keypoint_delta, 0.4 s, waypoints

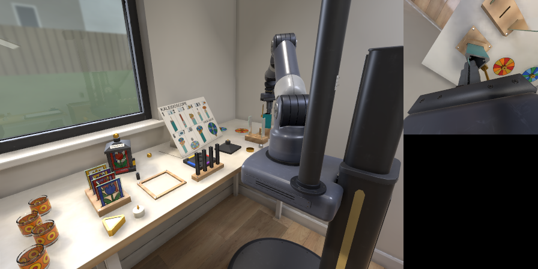R 429 289 1224, 0 100 0, -97 0 -23, 2. Base. Camera 451, -2 33 94, 100 5 0

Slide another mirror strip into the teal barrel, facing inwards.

R500501500515499502486500496 B500500500
